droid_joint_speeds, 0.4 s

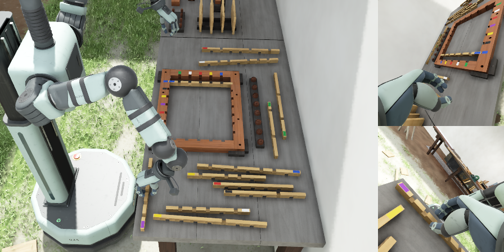R joints 118 -2 -33 88 -38 -67 -174, 406 -348 45, -1 -2 -100, -100 -1 1, 17, tips 13 24 105, 20 54 105, 5 54 106, -9 34 56. L joints 166 32 -37 115 -20 -20 -62, 426 403 151, 0 1 -100, -91 42 1, 17, tips 12 -25 104, 20 -54 105, 6 -54 105, -8 -34 55. Torso joints 637. Base. Camera 561 -1008 1160, -2 65 -76, 100 4 1

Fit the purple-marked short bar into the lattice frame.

[-0.24, -0.04, -0.18, -0.07, -0.36, 0.20, 0.18, 0.78, 0.000, 0.000, 0.000, 0.000, 0.000, 0.000, 0.000, 0.000, 0.000, 0.000, 0.000, 0.000, -0.01, 0.01, 0.00, 0.00, 0.00, 0.01, -0.01, 0.79, 0.000, 0.000, 0.000, 0.000, 0.000, 0.000, 0.000, 0.000, 0.000, 0.000, 0.000, 0.000, 0.004, 0.000, 0.000, 0.000]
